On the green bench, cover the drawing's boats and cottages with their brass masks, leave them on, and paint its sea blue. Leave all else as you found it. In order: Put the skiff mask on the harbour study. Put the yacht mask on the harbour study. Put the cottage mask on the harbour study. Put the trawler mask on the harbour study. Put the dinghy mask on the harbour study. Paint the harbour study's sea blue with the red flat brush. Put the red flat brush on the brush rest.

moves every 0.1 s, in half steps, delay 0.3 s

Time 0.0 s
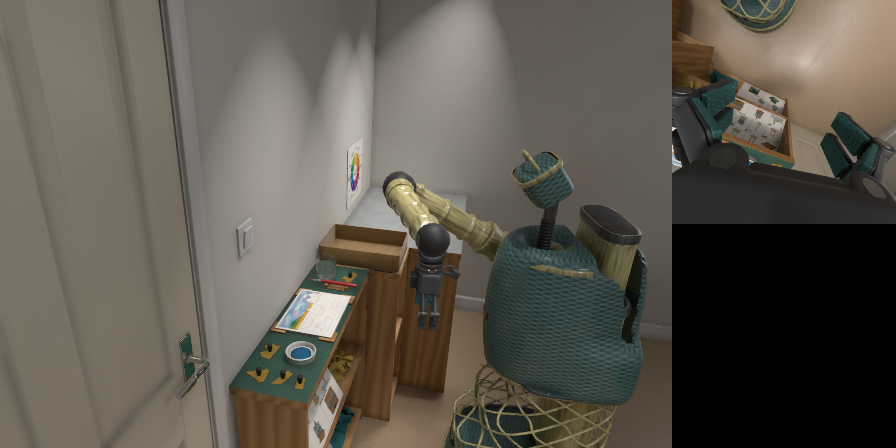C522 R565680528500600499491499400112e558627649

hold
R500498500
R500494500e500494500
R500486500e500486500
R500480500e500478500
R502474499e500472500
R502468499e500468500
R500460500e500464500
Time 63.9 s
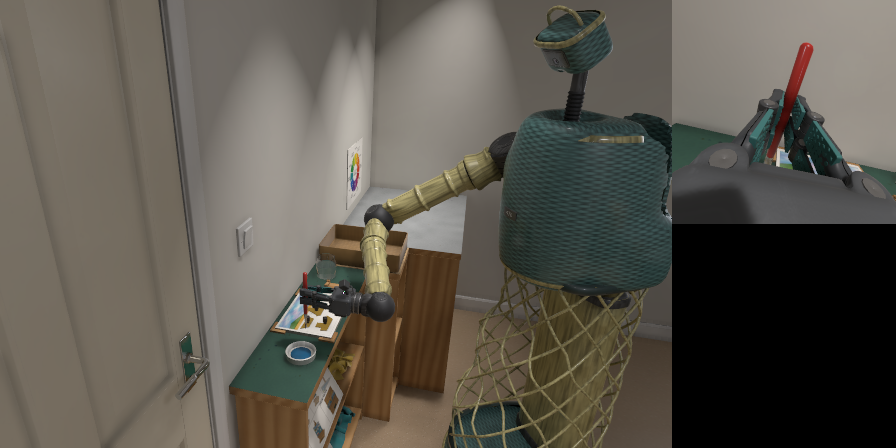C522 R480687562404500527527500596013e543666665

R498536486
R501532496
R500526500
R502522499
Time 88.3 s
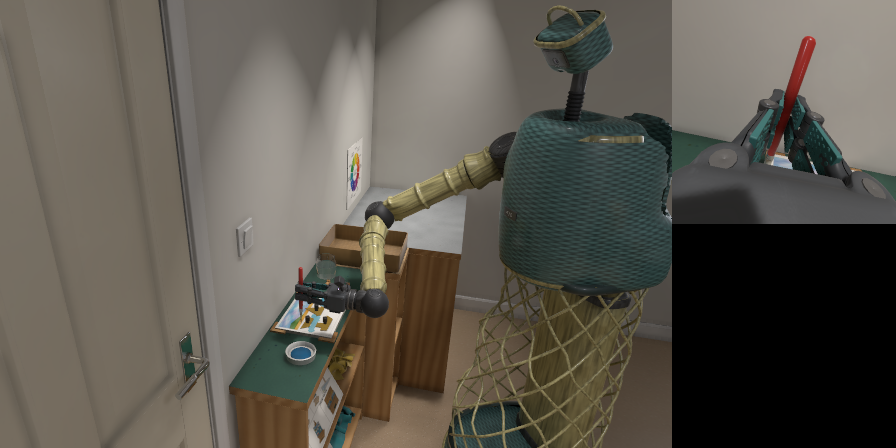C522 R475687579403499526526502597012e545663681

R494548516499500496500
R495546506
R501534502500500500500
R510524497
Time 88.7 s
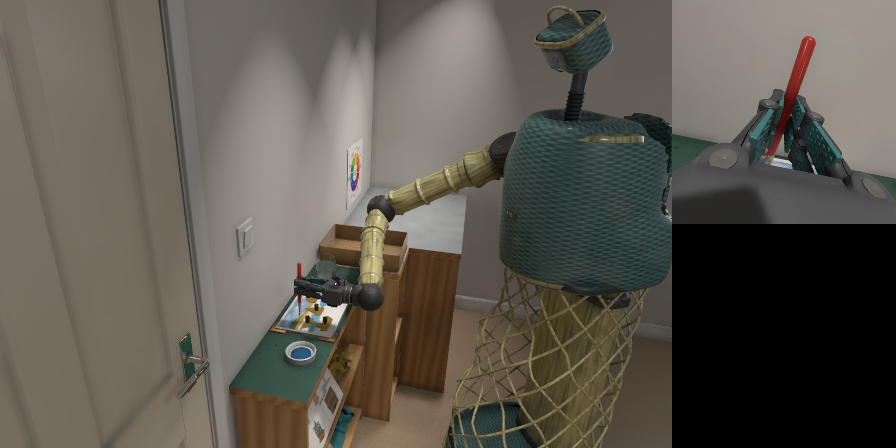C522 R474692587404498527527503596012e547662688

R511516495
R507506496
R504500501
R501498512505500496500
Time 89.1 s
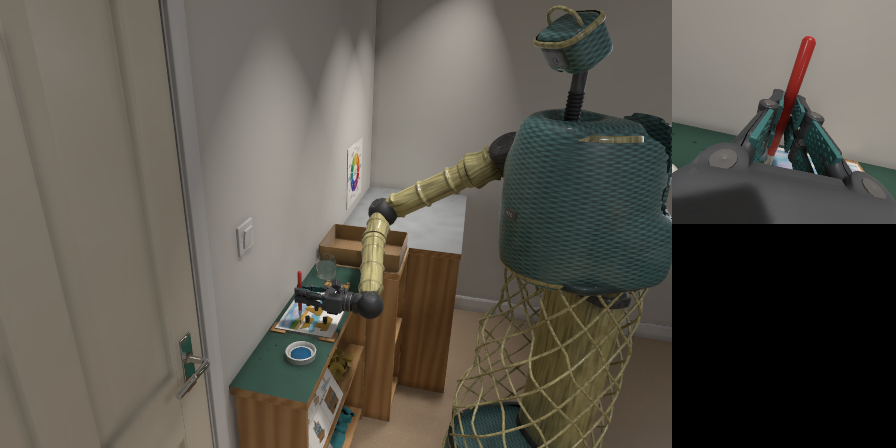C522 R475698588404498527527502596012e549665687

R502496522509500495500e504494522
R506500521508500498500
R510506514
R509506510
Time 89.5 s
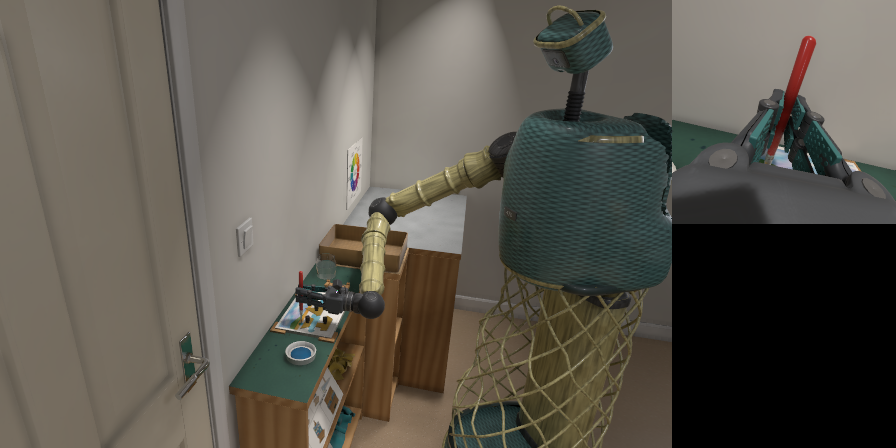C522 R475698589404499527527500596012e549664688

R508506514498502501500
R508506521496502499500
R507506525494500500500
R506504519
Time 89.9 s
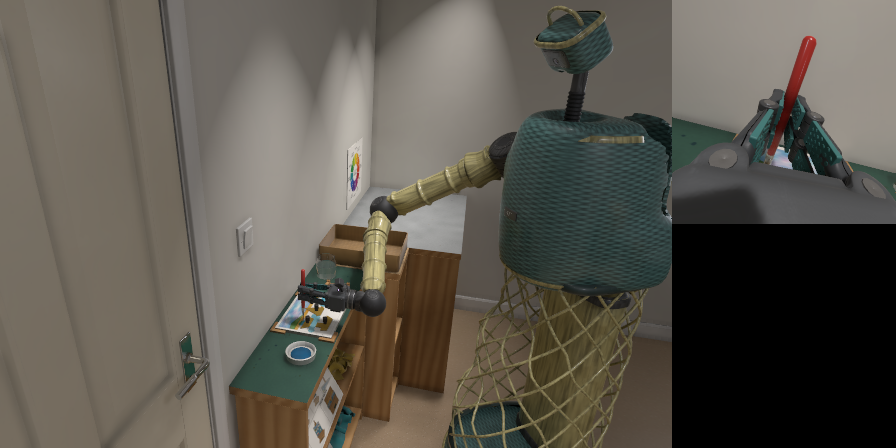C522 R477699592404498526526499596012e550664691

R503500512
R501498510508502498500
R501496516512502497500
R506500515508500498500
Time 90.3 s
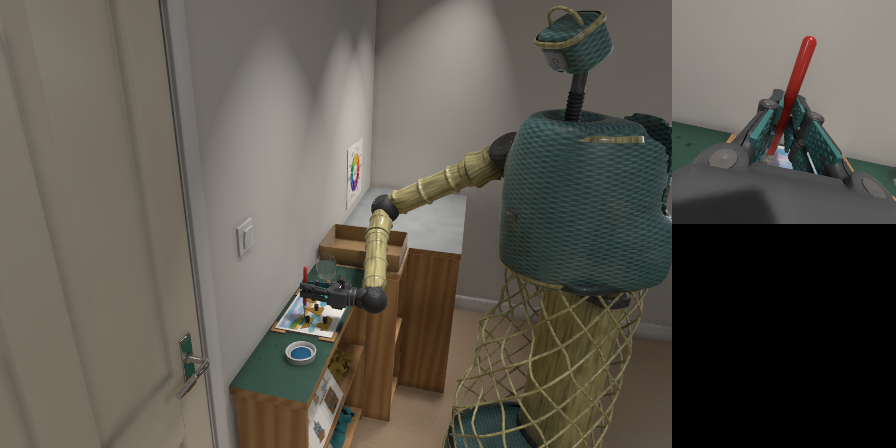C522 R478699597404498526526504596012e552664695

R512506511
R512506511498500501500
R508506514498500499500
R506506521496500499500
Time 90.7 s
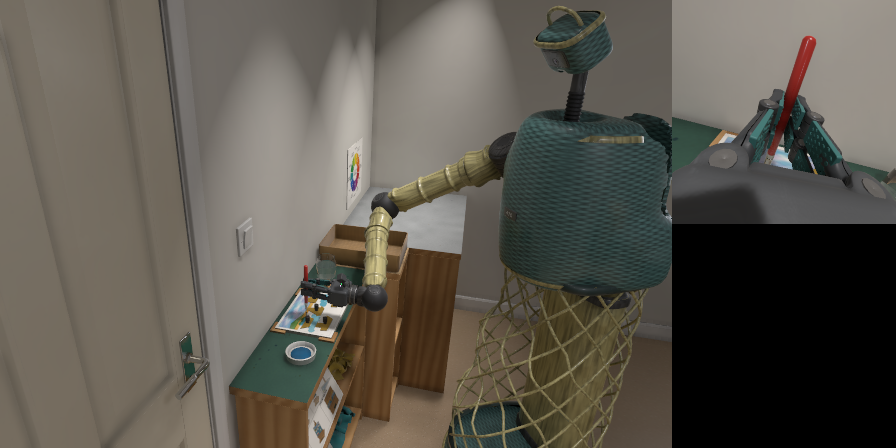C522 R479699600404498526526498596012e553662698

R507506525494502500500
R506504521
R505500509
R503498497502500499500
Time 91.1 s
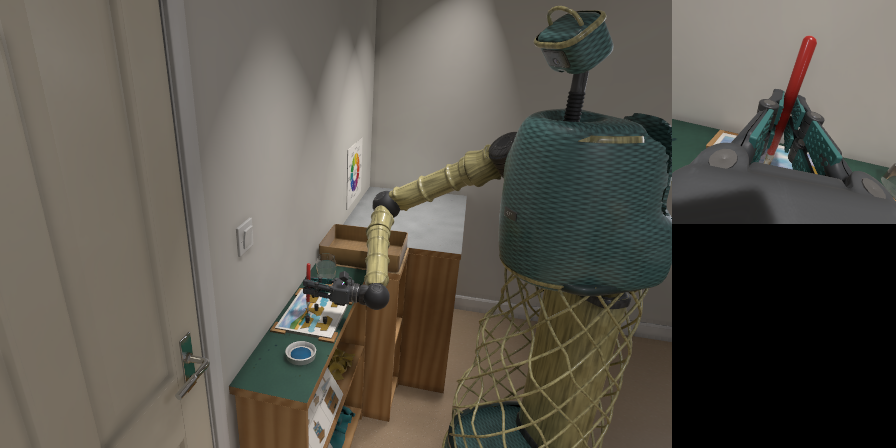C522 R481699603404498526526502596012e554662701

R505496490
R509500489
R510508491502500499500
R502508485506500498500
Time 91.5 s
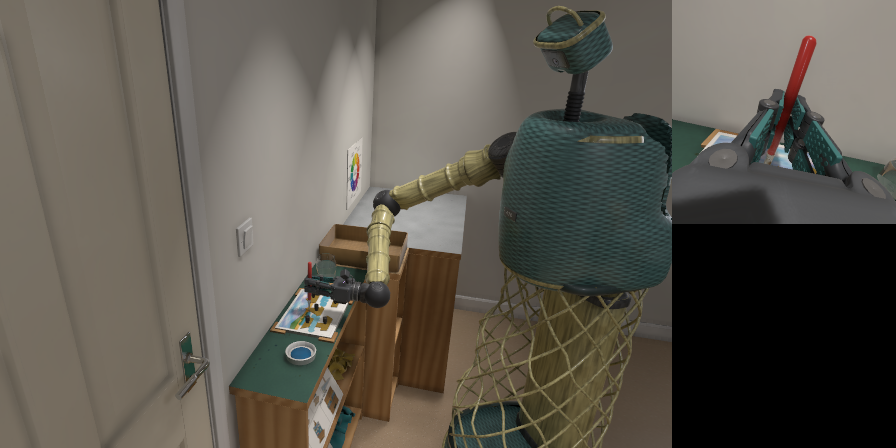C522 R482698604404499527527503596012e554662702

R495506476509500495500
R496506478505500496500e497510484
R498504486
hold
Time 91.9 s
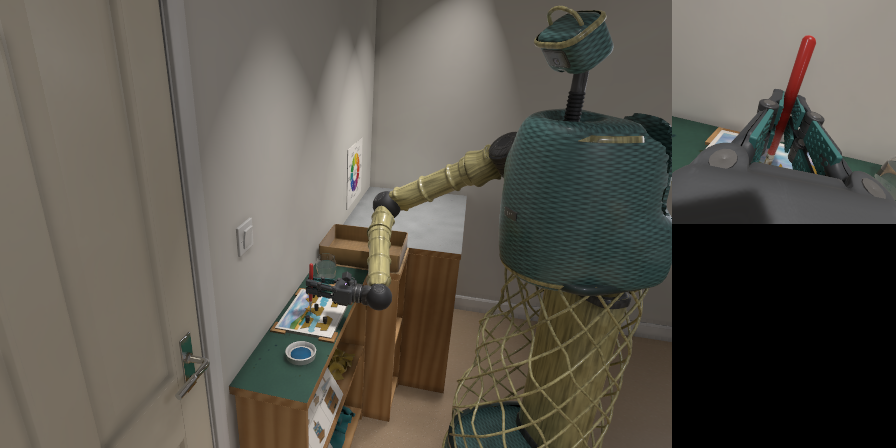C522 R483699602404498527527499596012e554662701

hold
hold
R501498498498498499500
R507492496
